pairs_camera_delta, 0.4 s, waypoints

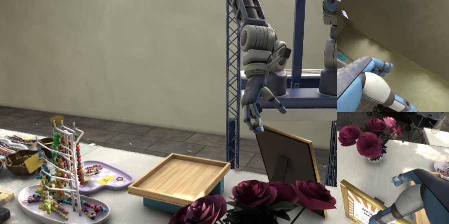R 256 19 1021, 54 84 4, -78 51 -37, 77, tips 13 -7 104, 20 82 106, 5 83 105, -9 34 55. L 389 -321 1047, -89 1 -45, -44 11 89, 81, tips 13 10 103, 18 -89 104, 3 -89 105, -11 -90 102. Camera 583, -4 -96 -28

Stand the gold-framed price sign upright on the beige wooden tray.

R: position x=+13 y=+25 z=+11 grip=-11 thumb thumb_x=-1 thumb_y=+8 thumb_z=+0 index index_x=+0 index_y=+3 index_z=-1 middle middle_x=+0 middle_y=-6 middle_z=+0 ring ring_x=+0 ring_y=+0 ring_z=-1 | L: position x=+0 y=+0 z=+0 rotation rx=+0.0 ry=+0.0 rz=+0.1
